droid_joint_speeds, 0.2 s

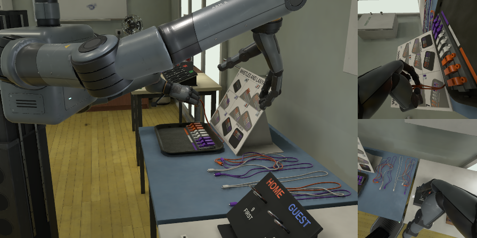R joints 80 49 -44 57 -88 107 -152, 589 -138 385, -62 24 -75, 78 15 -61, 96, tips 17 -13 122, 29 106 123, 6 107 125, -18 107 121. L joints -29 25 48 110 89 -48 -107, 376 641 119, 65 52 -55, -72 65 -24, 0, tips 17 -33 108, 25 -55 110, 6 -44 67, -13 -42 59. Torso joints 657. Base. Camera 597 -975 558, -18 94 -30, 98 18 -1

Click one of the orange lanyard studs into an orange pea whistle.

[0.00, 0.00, 0.00, 0.00, 0.00, 0.00, 0.00, 0.00, 0.000, 0.000, 0.000, 0.000, 0.000, 0.000, 0.000, 0.000, 0.000, 0.000, 0.000, 0.000, -0.04, -0.55, 0.00, -0.14, 0.30, 0.11, -0.94, 1.00, 0.000, 0.000, 0.000, 0.000, 0.000, 0.000, 0.000, 0.000, 0.000, 0.000, 0.000, 0.000, 0.000, 0.000, 0.000, 0.00]
